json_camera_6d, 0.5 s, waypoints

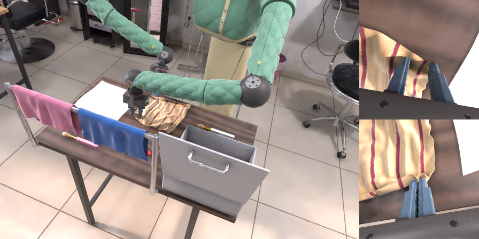R -131 -135 1381, -27 95 17, -93 -30 19, 2. L -210 -25 1264, -9 71 69, -93 -31 19, 30. Camera 1653, 10 -72 -69
{"right": {"position": [-0.131, -0.135, 1.381], "rotation": [-0.235, 0.104, -0.966, -0.933, -0.303, 0.194], "gripper": 0.002}, "left": {"position": [-0.210, -0.025, 1.264], "rotation": [-0.351, 0.629, -0.693, -0.932, -0.306, 0.194], "gripper": 0.030}}

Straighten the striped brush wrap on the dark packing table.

{"right": {"position": [-0.130, -0.135, 1.381], "rotation": [-0.235, 0.104, -0.966, -0.933, -0.303, 0.194], "gripper": 0.004}, "left": {"position": [-0.211, -0.020, 1.267], "rotation": [-0.352, 0.627, -0.695, -0.931, -0.310, 0.192], "gripper": 0.030}}
